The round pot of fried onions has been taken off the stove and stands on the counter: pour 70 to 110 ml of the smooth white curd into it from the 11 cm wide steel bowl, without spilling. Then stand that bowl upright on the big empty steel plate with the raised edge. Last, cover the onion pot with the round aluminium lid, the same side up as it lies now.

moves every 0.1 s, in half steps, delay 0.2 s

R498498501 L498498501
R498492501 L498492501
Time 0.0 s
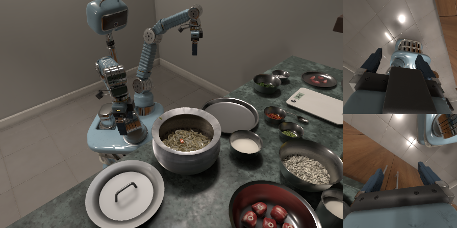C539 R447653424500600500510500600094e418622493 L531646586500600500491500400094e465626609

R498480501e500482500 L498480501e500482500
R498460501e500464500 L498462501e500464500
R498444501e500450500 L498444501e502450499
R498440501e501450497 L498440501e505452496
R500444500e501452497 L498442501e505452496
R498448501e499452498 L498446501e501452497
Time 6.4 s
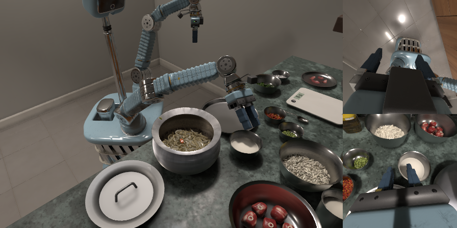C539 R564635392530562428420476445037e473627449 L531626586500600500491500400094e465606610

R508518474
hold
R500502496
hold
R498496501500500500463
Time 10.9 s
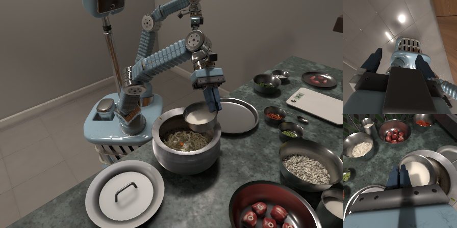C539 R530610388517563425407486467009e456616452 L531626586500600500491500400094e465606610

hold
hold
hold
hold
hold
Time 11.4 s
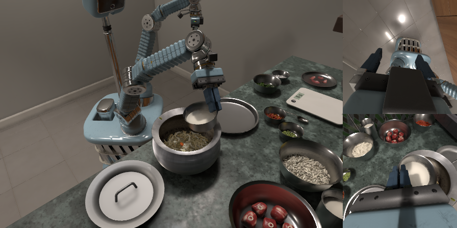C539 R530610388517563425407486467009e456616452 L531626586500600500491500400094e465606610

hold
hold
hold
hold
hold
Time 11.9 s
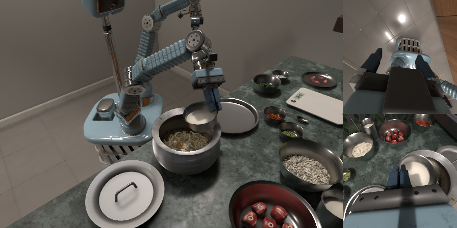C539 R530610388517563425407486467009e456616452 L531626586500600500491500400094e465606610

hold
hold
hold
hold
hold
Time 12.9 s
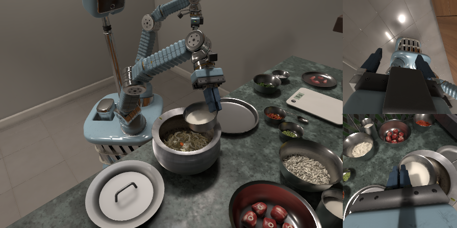C539 R530610388517563425407486467009e456616452 L531626586500600500491500400094e465606610

hold
hold
hold
hold
hold
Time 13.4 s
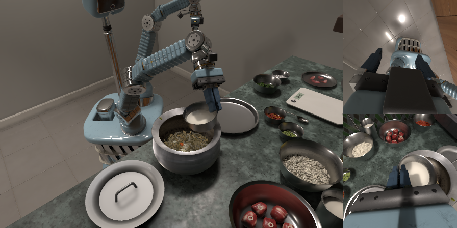C539 R530610388517563425407486467009e456616452 L531626586500600500491500400094e465606610

hold
hold
hold
hold
hold
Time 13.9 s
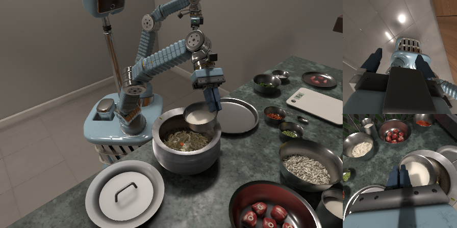C539 R530610388517563425407486467009e456616452 L531626586500600500491500400094e465606610

hold
hold
hold
hold
hold
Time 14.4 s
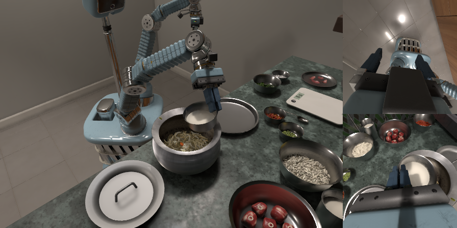C539 R530610388517563425407486467009e456616452 L531626586500600500491500400094e465606610

hold
hold
hold
hold
hold
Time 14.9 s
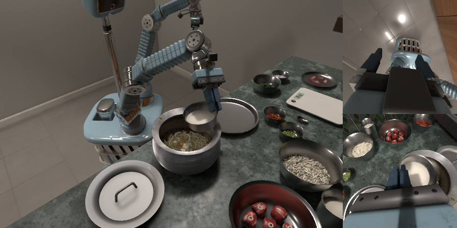C539 R530610388517563425407486467009e456616452 L531626586500600500491500400094e465606610

hold
hold
hold
hold
hold
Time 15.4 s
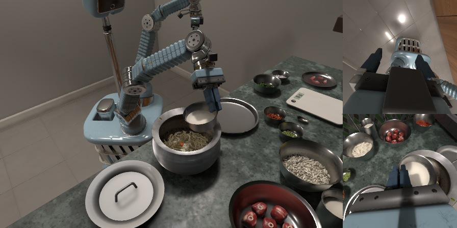C539 R530610388517563425407486467009e456616452 L531626586500600500491500400094e465606610

hold
hold
hold
hold
hold
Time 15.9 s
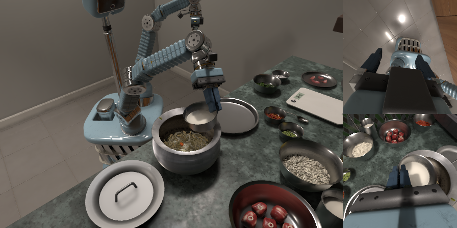C539 R530610388517563425407486467009e456616452 L531626586500600500491500400094e465606610

hold
hold
hold
hold
hold
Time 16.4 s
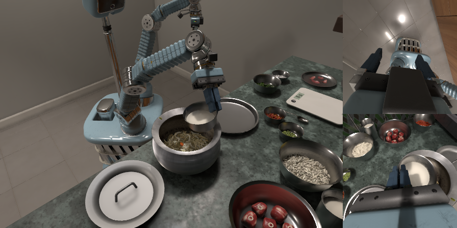C539 R530610388517563425407486467009e456616452 L531626586500600500491500400094e465606610

hold
hold
hold
hold
hold
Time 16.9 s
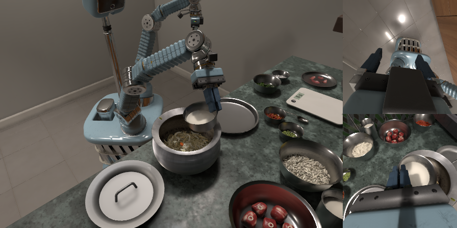C539 R530610388517563425407486467009e456616452 L531626586500600500491500400094e465606610

hold
hold
hold
hold
hold
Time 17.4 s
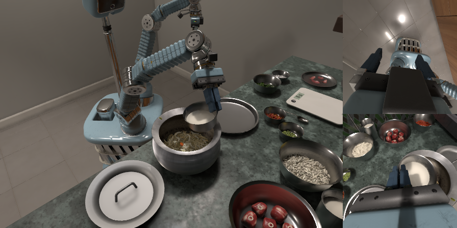C539 R530610388517563425407486467009e456616452 L531626586500600500491500400094e465606610

hold
hold
hold
hold
hold
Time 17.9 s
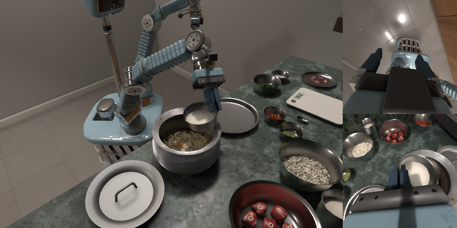C539 R530610388517563425407486467009e456616452 L531626586500600500491500400094e465606610

hold
hold
hold
hold
hold
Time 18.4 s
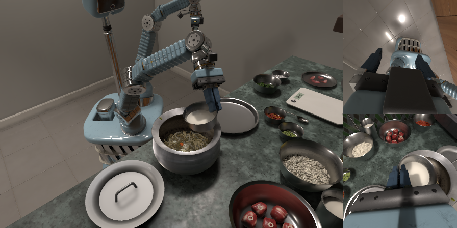C539 R530610388517563425407486467009e456616452 L531626586500600500491500400094e465606610

hold
hold
hold
hold
hold
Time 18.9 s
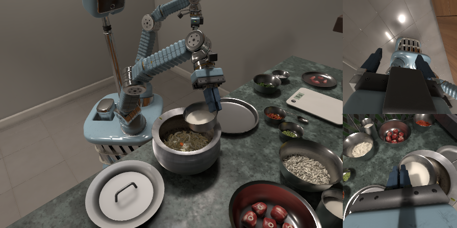C539 R530610388517563425407486467009e456616452 L531626586500600500491500400094e465606610

hold
hold
hold
hold
hold
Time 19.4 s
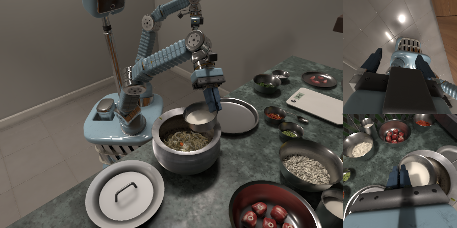C539 R530610388517563425407486467009e456616452 L531626586500600500491500400094e465606610

hold
hold
hold
hold
hold
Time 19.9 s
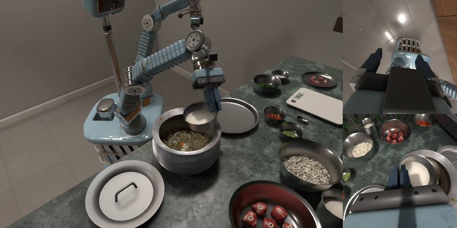C539 R530610388517563425407486467009e456616452 L531626586500600500491500400094e465606610

hold
hold
hold
hold
hold
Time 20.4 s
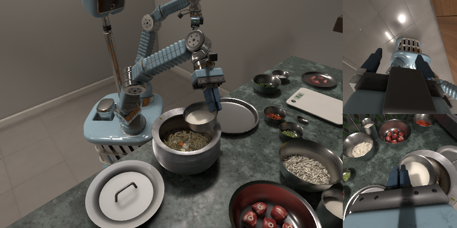C539 R530610388517563425407486467009e456616452 L531626586500600500491500400094e465606610

hold
hold
hold
hold
hold
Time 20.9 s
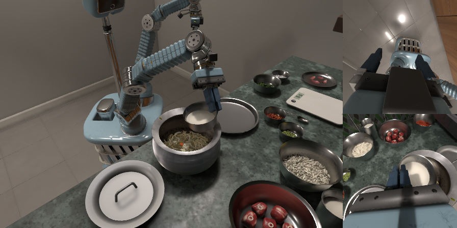C539 R530610388517563425407486467009e456616452 L531626586500600500491500400094e465606610

hold
hold
hold
hold
hold
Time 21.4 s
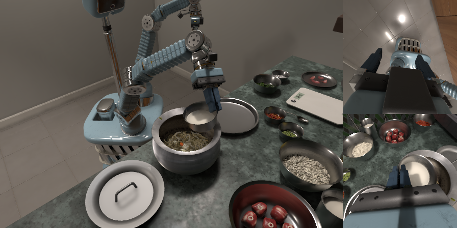C539 R530610388517563425407486467009e456616452 L531626586500600500491500400094e465606610

hold
hold
hold
hold
hold
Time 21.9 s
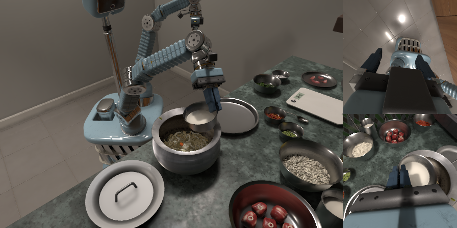C539 R530610388517563425407486467009e456616452 L531626586500600500491500400094e465606610

hold
hold
hold
hold
R496494502502500495500
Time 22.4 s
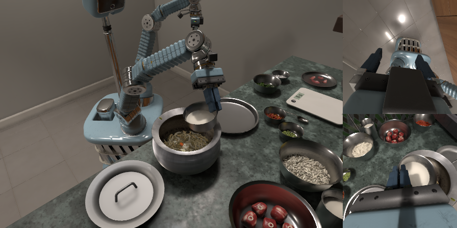C539 R530610388517563425407486467009e456616452 L531626586500600500491500400094e465606610

R496492502504500489500
R496490500508498479500
R493490499509498472500
R491488500514498468500
R489486500514498468500
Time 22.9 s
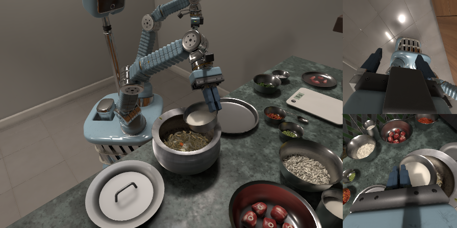C539 R530609387524564427406496466009e454615452 L531626586500600500491500400094e465606610

R489486500514498472500
R487488501512498477500
R489488500511498480500
R488486499510500483500
R488484499508500483500
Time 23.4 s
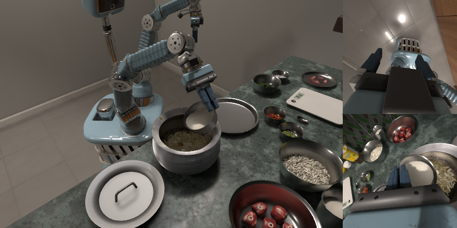C539 R528607387540565435409522465009e444612455 L531626586500600500491500400094e465606610

R488482499508500483500
R487482499508500483500
R487480499508500483500
R488480499507500482500
R488480499507500482500
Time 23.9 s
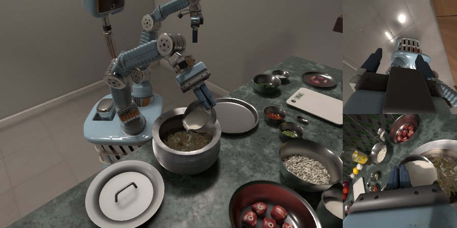C539 R526604386550563440413538468009e439610457 L531626586500600500491500400094e465606609

R487482499507500482500
R487482499505500482500
R487484499505500482500
R488486499504500485500
R491490500
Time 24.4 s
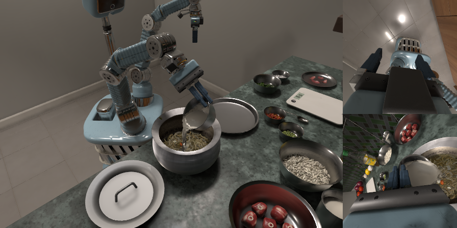C539 R523601385560557444421554470009e435607463 L531626586500600500491500400094e465606609

hold
hold
hold
hold
hold
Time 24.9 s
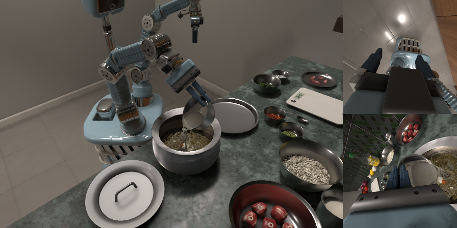C539 R522600385562556445423557471008e434606464 L531626586500600500491500400094e465606609

hold
R499496503
R502500504498500505500
R507506506495500513500
R512514508491500524500
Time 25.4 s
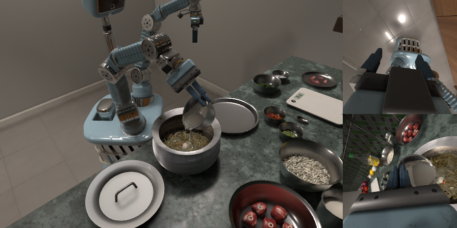C539 R522600385562556445423557471008e434606464 L531626586500600500491500400094e465606610

R517518508490500531500
R517522508488500536500
R517522508487500539500
R515518509485500540500
R512510508485500540500
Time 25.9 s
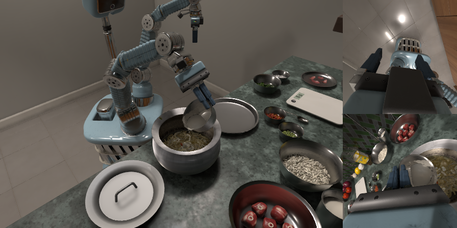C539 R526605386548564440412535467008e439610457 L531626586500600500491500400094e465606610

R509506505485500540500
R508504503487500539500
R505504502487500539500
R503504503487500539500
R499506503486500537500
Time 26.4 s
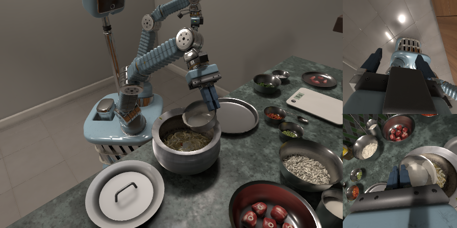C539 R529608387526569432406501465008e453615452 L531626586500600500491500400094e465606610

R499506503487500534500
R496506502489500529500
R497504503492500521500
hold
R498498501498500505500
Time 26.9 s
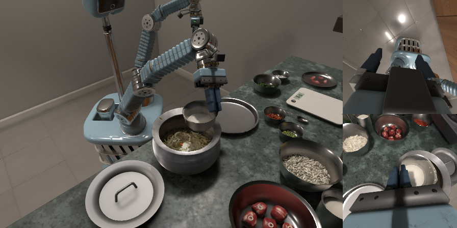C539 R529610387507566426410472466008e465619454 L531626586500600500491500400094e465606610

R498496501
hold
hold
hold
hold
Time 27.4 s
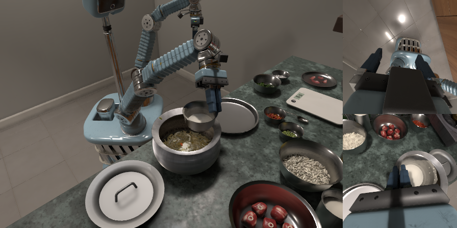C539 R529611387505566425411468466008e466620454 L531626586500600500491500400094e465606610

hold
hold
hold
hold
hold
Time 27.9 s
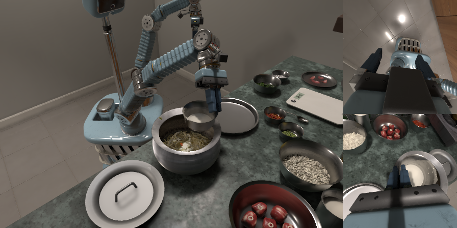C539 R529611387505566425411468466008e466620454 L531626586500600500491500400094e465606610

hold
hold
hold
hold
hold
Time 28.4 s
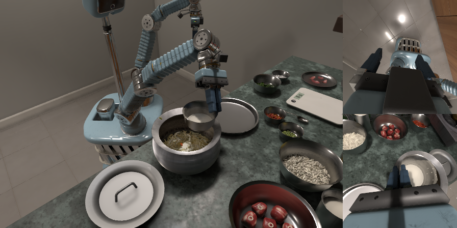C539 R529611387505566425411468466008e466620454 L531626586500600500491500400094e465606610

hold
hold
hold
hold
hold
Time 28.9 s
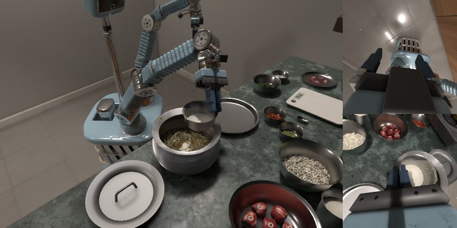C539 R529611387505566425411468466008e466620454 L531626586500600500491500400094e465606610

hold
hold
hold
hold
hold
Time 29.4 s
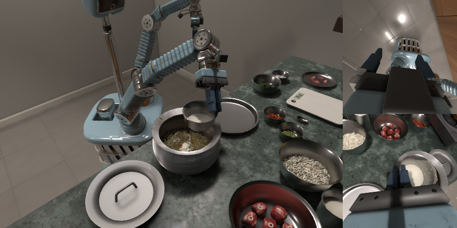C539 R529611387505566425411468466008e466620454 L531626586500600500491500400094e465606610

hold
hold
hold
hold
hold
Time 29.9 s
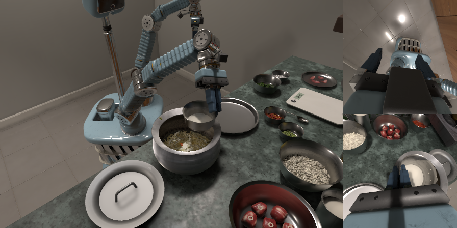C539 R529611387505566425411468466008e466620454 L531626586500600500491500400094e465606610

hold
hold
hold
hold
hold
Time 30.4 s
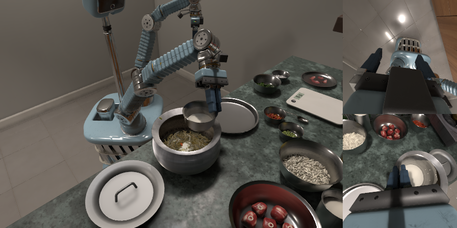C539 R529611387505566425411468466008e466620454 L531626586500600500491500400094e465606610

hold
hold
hold
hold
hold
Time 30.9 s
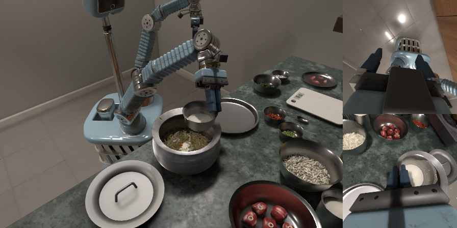C539 R529611387505566425411468466008e466620454 L531626586500600500491500400094e465606610

hold
hold
hold
hold
hold
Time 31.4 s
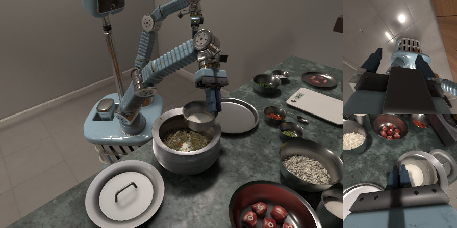C539 R529611387505566425411468466008e466620454 L531626586500600500491500400094e465606610

R500486504
R503478512500496500500
R511474530500488500500
R521476548500480500500
R536480567499476498500e488490507
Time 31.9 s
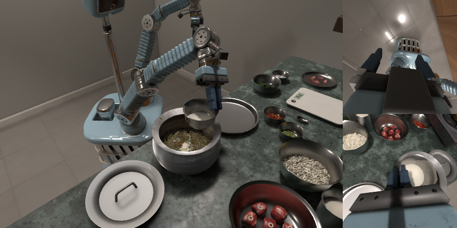C539 R530608389507566425412468464008e468620456 L531626586500600500491500400094e465606610

R548488579500474500500
R556498587500476500500
R558506588500478500500
R559516585500480500500
R559526583500480500500
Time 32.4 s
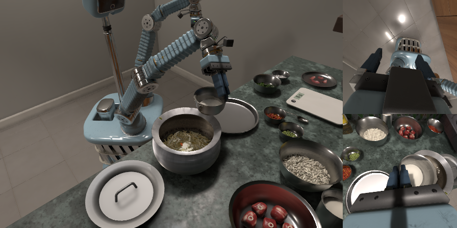C539 R540606405521566428420469449008e467618458 L531626586500600500491500400094e465606610

R554542579500480500500
R548552575500478500500
R542562567500478500500
R539570564500478500500e482500484
R534576557502480499500
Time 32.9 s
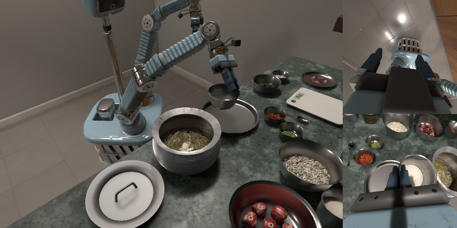C539 R554616424532565432430468436008e466617459 L531626586500600500491500400094e465606610

R528574549502482499500
R519566533500488500500
R512558521500492500500
R504544509
R500532504
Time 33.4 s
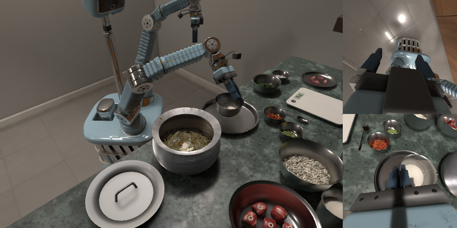C539 R561633435542565437439469427008e461616456 L531626586500600500491500400094e465606609

R496516502
hold
hold
hold
R498496501500500500527
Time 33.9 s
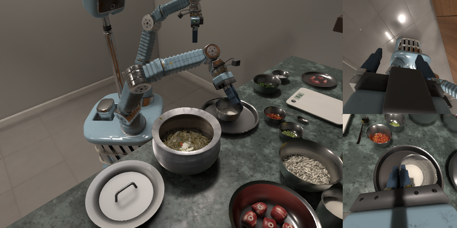C539 R561640436542566438440469427008e460616455 L531626586500600500491500400094e465606609

hold
hold
hold
hold
hold
